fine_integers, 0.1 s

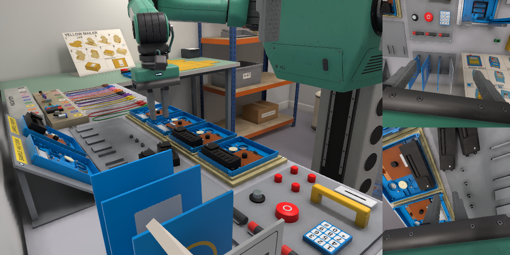R 519 -114 79, 0 0 -100, 100 -3 0, 23. L 545 366 292, 0 0 -100, 0 100 0, 110. Camera 755 533 307, -42 -83 -37, -88 47 -5
51891,-11430,7907,22494,21909,-75,2304,54531,36584,29247,9,-31392,9,11000

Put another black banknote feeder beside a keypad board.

51970,-10944,7931,22546,21860,-79,2304,54522,36545,29275,8,-31405,-7,11000
